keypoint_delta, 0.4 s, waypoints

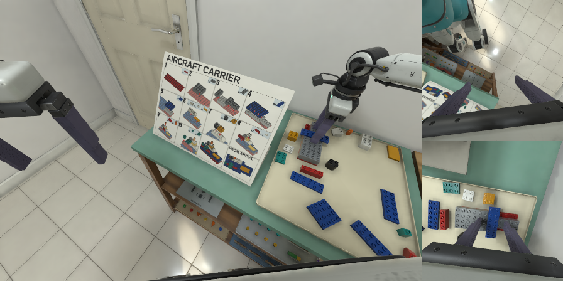R 383 451 411, 1 100 0, 48 -1 88, 65. L -274 255 169, 0 100 0, -100 0 -9, 128. Base. Camera 499, 0 77 64, 100 0 0

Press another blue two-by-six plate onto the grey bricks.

R500500500480500463520499537 L500500500 B500500500
